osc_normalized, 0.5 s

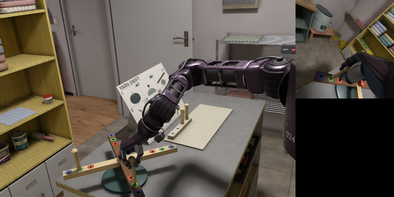R 496 -227 168, 2 -1 -100, 97 -23 2, 7, tips 12 30 104, 20 48 105, 6 51 105, -8 36 47, -18 35 42. Base. Camera 532 480 666, -13 -92 -38, -98 17 -7

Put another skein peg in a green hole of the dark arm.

[-0.006, 0.026, -0.095, -0.075, -0.015, 0.000, 1.00, 0.000, 0.000, 0.000, 0.000, 0.000, 0.000, 0.000, 0.000, 0.000, 0.000, 0.000, 0.000, 0.000, 0.000, 0.000, 0.000, 0.000, 0.000]
